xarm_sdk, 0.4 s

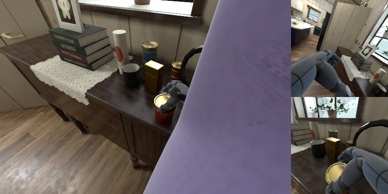R 255 -345 93, 61 4 -79, 17 -98 8, 71, tips 18 -4 105, 26 82 106, 7 82 106. L 403 100 293, 9 -90 -44, -100 -10 0, 83, tips 17 11 104, 26 -92 107, 7 -92 107. Camera 173 -71 382, 35 -61 -71, -87 -50 0
right.set_servo_cartesian([255.2, -345.0, 93.2, 174.5, -37.4, 12.9])
right.set_gripper_position(728)
right.move_thumb(17.8, -4.2, 105.4)
right.move_index(26.3, 82.1, 106.3)
right.move_middle(7.2, 82.1, 106.3)
left.set_servo_cartesian([403.1, 100.0, 292.9, -179.7, -64.1, -84.7])
left.set_gripper_position(850)
left.move_thumb(16.7, 10.8, 104.2)
left.move_index(26.3, -91.7, 106.6)
left.move_middle(7.2, -91.7, 106.6)

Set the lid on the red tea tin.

right.set_servo_cartesian([250.9, -345.4, 88.9, 174.5, -37.5, 12.9])
right.set_gripper_position(574)
right.move_thumb(16.1, 12.5, 106.6)
right.move_index(26.3, 71.4, 106.4)
right.move_middle(7.2, 76.4, 106.4)
left.set_servo_cartesian([403.1, 100.2, 292.9, -179.6, -64.2, -84.8])
